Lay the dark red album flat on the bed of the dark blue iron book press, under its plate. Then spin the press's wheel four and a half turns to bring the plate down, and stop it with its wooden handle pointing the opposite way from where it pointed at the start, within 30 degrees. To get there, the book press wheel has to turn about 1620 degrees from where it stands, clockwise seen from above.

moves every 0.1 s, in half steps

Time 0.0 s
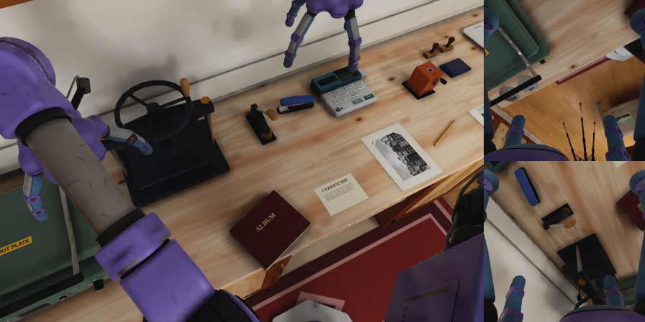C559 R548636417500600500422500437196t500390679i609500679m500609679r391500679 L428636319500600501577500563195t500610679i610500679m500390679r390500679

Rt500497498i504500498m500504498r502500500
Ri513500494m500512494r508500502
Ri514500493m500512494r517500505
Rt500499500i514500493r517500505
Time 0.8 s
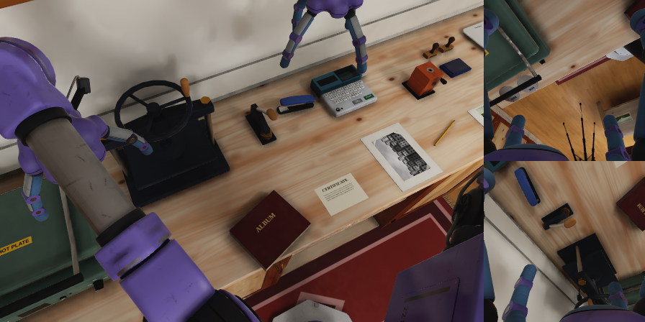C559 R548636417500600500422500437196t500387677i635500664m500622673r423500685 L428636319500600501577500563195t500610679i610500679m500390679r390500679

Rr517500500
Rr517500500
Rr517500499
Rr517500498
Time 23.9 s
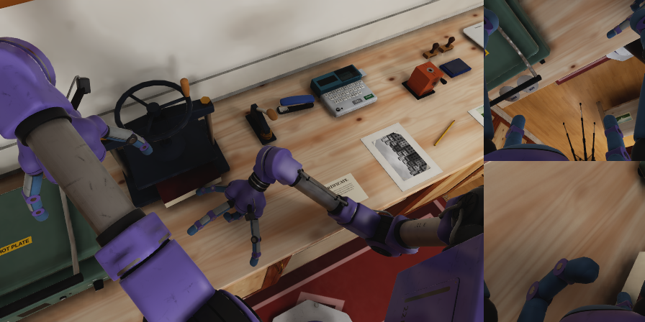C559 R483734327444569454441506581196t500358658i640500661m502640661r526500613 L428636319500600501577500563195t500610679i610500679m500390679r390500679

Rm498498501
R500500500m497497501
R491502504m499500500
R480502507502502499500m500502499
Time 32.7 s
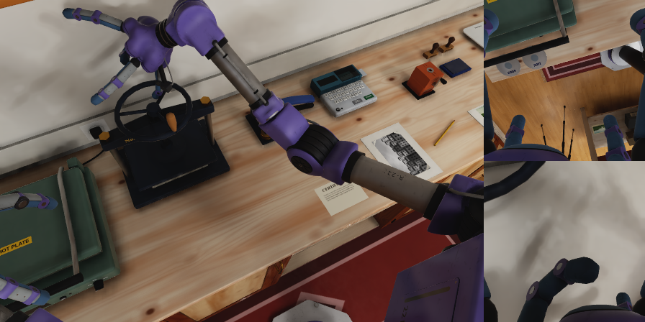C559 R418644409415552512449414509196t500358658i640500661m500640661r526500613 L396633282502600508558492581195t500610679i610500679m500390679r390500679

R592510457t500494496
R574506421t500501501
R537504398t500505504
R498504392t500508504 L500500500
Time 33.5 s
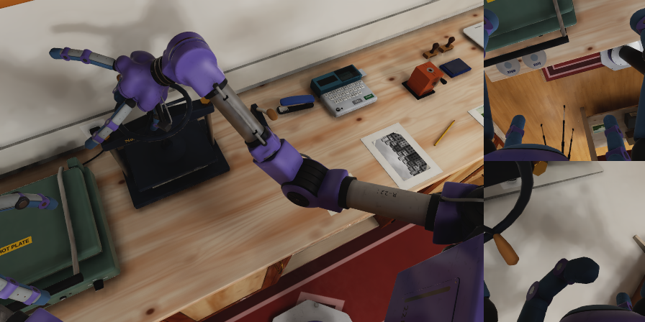C559 R417646380416553511447415505196t500360659i640500661m500640661r526500613 L396633282503600508558492581195t500610679i610500679m500390679r390500679

R408494530t500496496
R427496559t500497498
R456496585t500501502
R485496605t500505505
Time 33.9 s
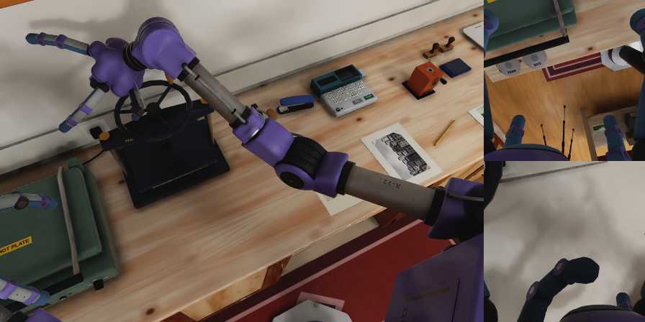C559 R400646393416554511447416508196t500354654i640500661m500640661r526500613 L396633282502600508558492581195t500610679i610500679m500390679r390500679

R528498606 L500500500
R565500596t500508506
R589504564t500506504
R602506527t500502500
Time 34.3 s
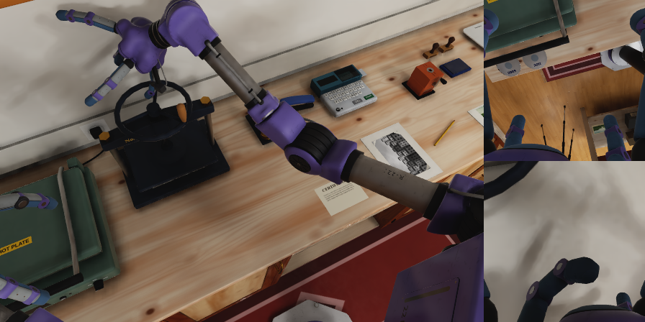C559 R414645409415552512449415509196t500367664i640500661m500640661r526500613 L396633282502600508558492581195t500610679i610500679m500390679r390500679

R600506484t500494495
R590506447t500491493
R566510417t500488491
R531512398t500484489
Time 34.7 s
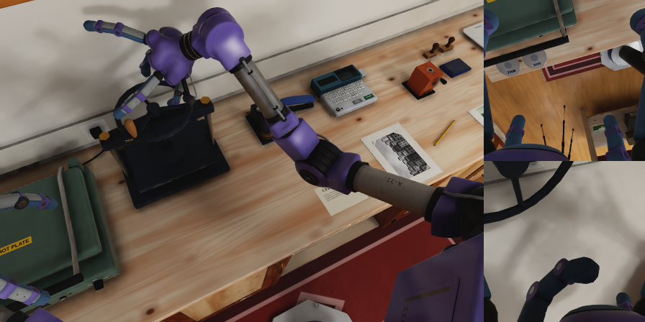C559 R430645397415551512449414506196t500363661i640500661m500640661r526500613 L397633282503600508558492581195t500610679i610500679m500390679r390500679

R488508392t500485490
R446500403t500492495
R415500431t500498500 L500500500
R395498465t500505505
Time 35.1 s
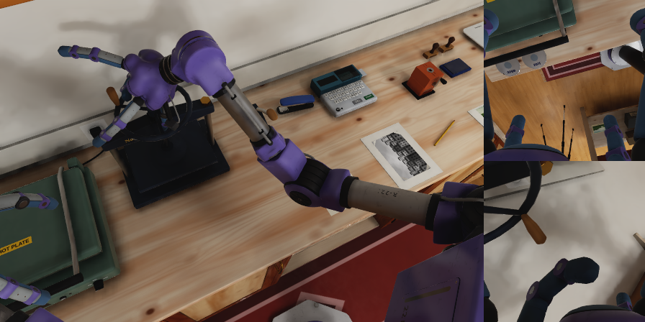C559 R418646380416553511447415505196t500351653i640500661m500640661r526500613 L397633282503600508558492581195t500610679i610500679m500390679r390500679

R396498504t500508506
R412496539t500512508
R432496567t500513508
R465496590t500513507
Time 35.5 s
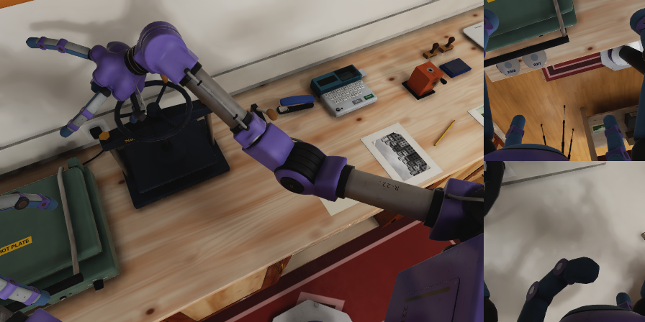C559 R401645390416553511447415507196t500363661i640500661m500640661r526500613 L396633282502600508558492581195t500610679i610500679m500390679r390500679

R497498604t500508503 L500500500
R539502600t500498498
R572502584t500494496
R595506552t500489493
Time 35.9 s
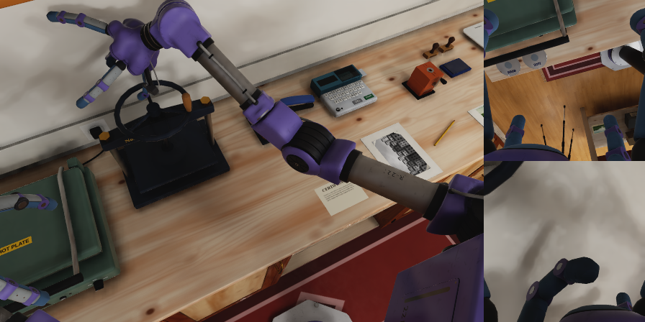C559 R410644408415552511449414509196t500367663i640500661m500640661r526500613 L396633282502600508558492581195t500610679i610500679m500390679r390500679

R605510517t500486491
R599512477t500485491
R587514443
R557512411t500490493
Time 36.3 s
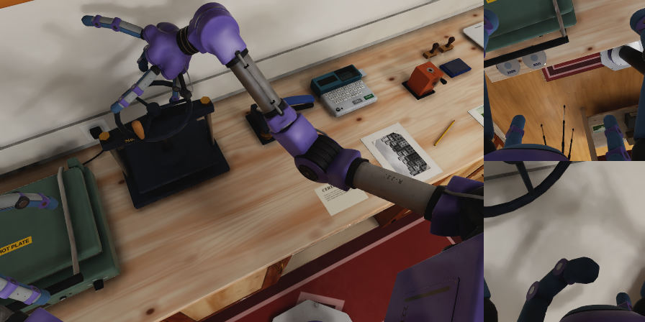C559 R429645402415551512449414507196t500354656i640500661m500640661r526500613 L397633282503600508558492581195t500610679i610500679m500390679r390500679

R522506392t500498498
R478504392t500507504
R443504403t500510506 L500500500
R414500434t500513507 L498500501
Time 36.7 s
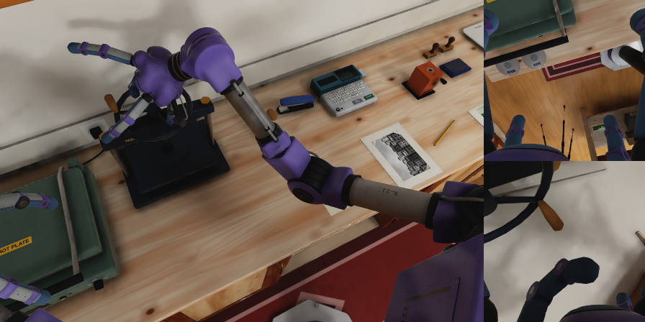C559 R423646382416552511448415505196t500358658i640500661m500640661r526500613 L397633282502600508558492581195t500610679i610500679m500390679r390500679

R395498468t500513506
R397496509t500510504
R414492541t500507502
R440494571t500499499
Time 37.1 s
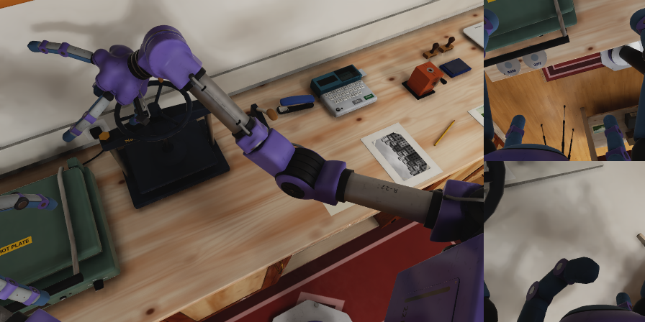C559 R403645386416553511448415506196t500367661i640500661m500640661r526500613 L396633282502600508558492581195t500610679i610500679m500390679r390500679

R471500596t500491496
R510502605t500488494 L500502500
R549504603t500490494
R581508580t500491494
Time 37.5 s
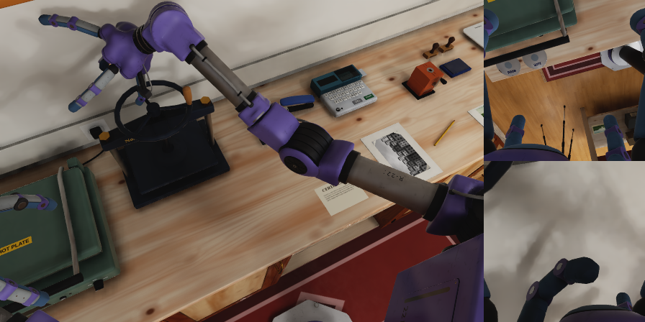C559 R406644405415552511449415510196t500357658i640500661m500640661r526500613 L396633282502600509558492581195t500610679i610500679m500390679r390500679

R603510546t500494496
R606512506t500499500
R596510469t500506503
R575506443t500511506
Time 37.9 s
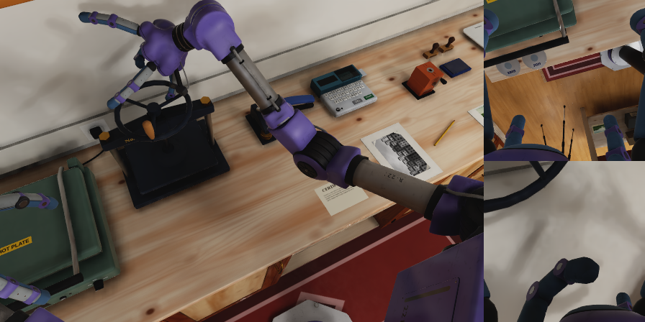C559 R427645405415551512450414507196t500361661i640500661m500640661r526500613 L396633282503600508558492581195t500610679i610500679m500390679r390500679

R548506430t500505502 L500500500
R526506431t500498497
R509504438t500492494
R499502451t500492493 L499500498
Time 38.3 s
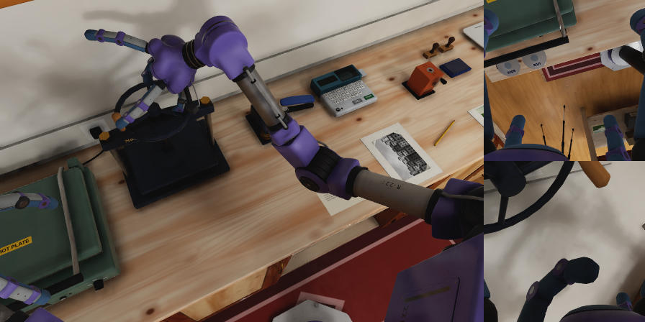C559 R431645392415551512449414506196t500361659i640500661m500640661r526500613 L397633282502600508558492581195t500610679i610500679m500390679r390500679

R493500463t500492494
R495500476t500493496
R497500490t500497499
Rt500502503
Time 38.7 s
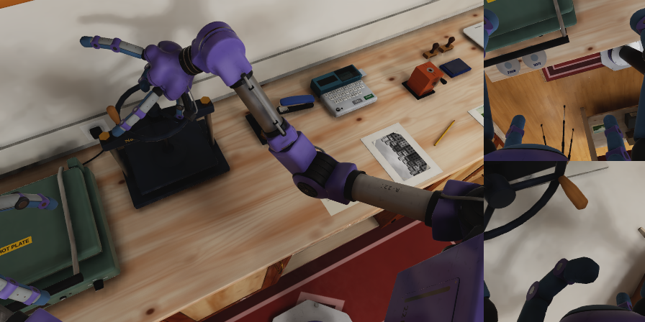C559 R430645388415552511448415506196t500353654i640500661m500640661r526500613 L396633282502600508558492581195t500610679i610500679m500390679r390500679

Rt500505505
Rt500507505
R499484508t500541523i467500518m500467518r469500546
R501454524t500543524i470500518m500470518r396500572
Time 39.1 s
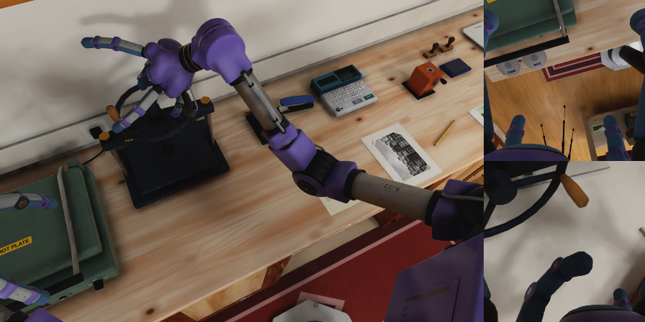C559 R431645389416553511448415506196t500364663i634500665m500633665r522500624 L396633282502600508558492581195t500610679i610500679m500390679r390500679

R507426530t500544521r368500554
R516420518t500519508
R526436488t500496499
R537464448t500487496
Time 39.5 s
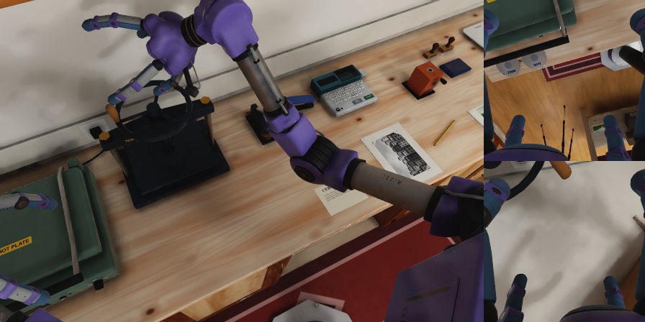C559 R435629390415552511448415507192t500399682i610500679m500610679r393500680 L396633282502600508558492581195t500610679i610500679m500390679r390500679

R541486420t500488496
R541496410
R541496413r499500500
R538496417
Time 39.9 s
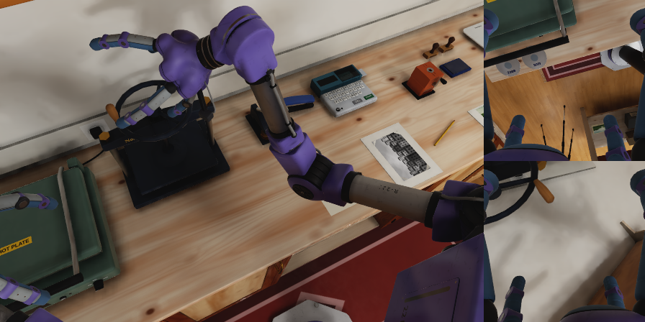C559 R444627372415551512449414507196t500390679i610500679m500610679r390500679 L396633282503600508558492581195t500610679i610500679m500390679r390500679

R532496429
R525498447
R517498465
R507500482
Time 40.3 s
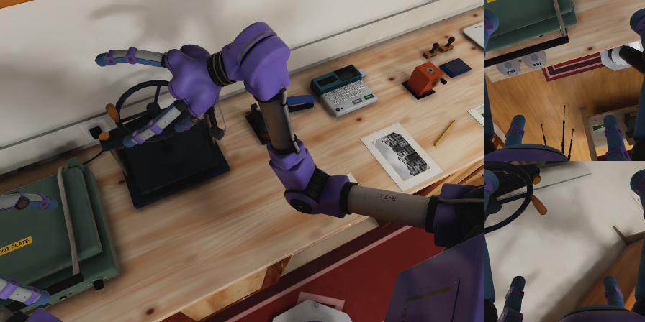C559 R449626362415552512449414507196t500390679i610500679m500610679r390500679 L396633282503600508558492581195t500610679i610500679m500390679r390500679

hold
hold
hold
hold
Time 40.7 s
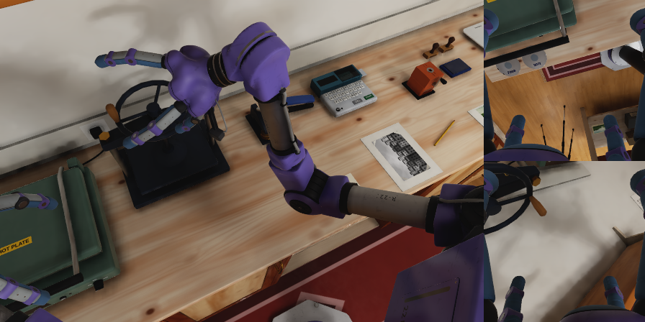C559 R449627361415552511448415507196t500390679i610500679m500610679r390500679 L396633282502600508558492581195t500610679i610500679m500390679r390500679

hold
hold
hold
hold
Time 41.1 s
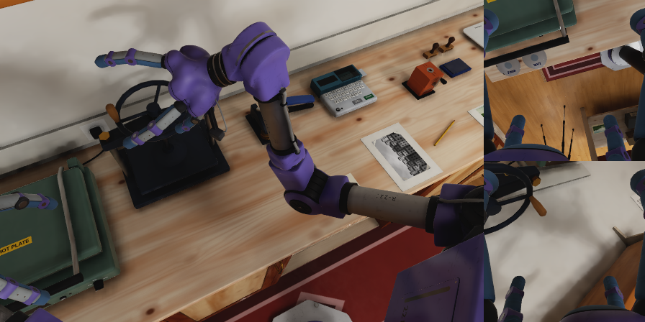C559 R449627361415552511448415507196t500390679i610500679m500610679r390500679 L396633282502600508558492581195t500610679i610500679m500390679r390500679

hold
hold
hold
hold
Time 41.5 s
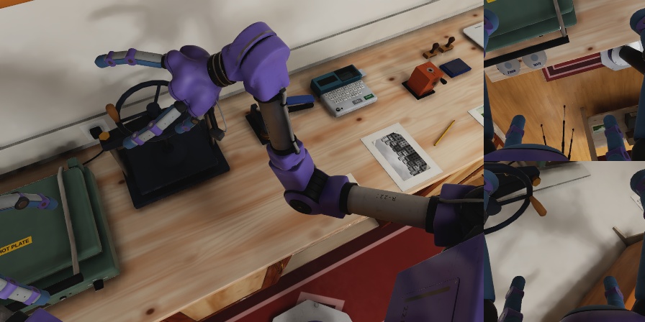C559 R449627361415552511448415507196t500390679i610500679m500610679r390500679 L396633282502600508558492581195t500610679i610500679m500390679r390500679

done
